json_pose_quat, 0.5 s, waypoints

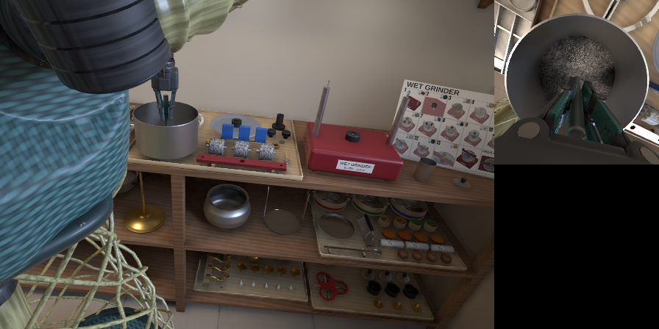R 488 207 143, -1 -1 -100, 75 -66 0, 12. Base. Camera -119 -574 581, 69 49 -54, 63 -77 10
{"arm": {"position": [0.488, 0.207, 0.143], "rotation": [0.003, 0.912, 0.410, -0.010], "gripper": 0.012}, "base": [0.000, 0.000, 0.000]}

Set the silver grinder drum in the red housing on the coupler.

{"arm": {"position": [0.511, 0.155, 0.246], "rotation": [0.022, 0.910, 0.410, -0.049], "gripper": 0.000}}
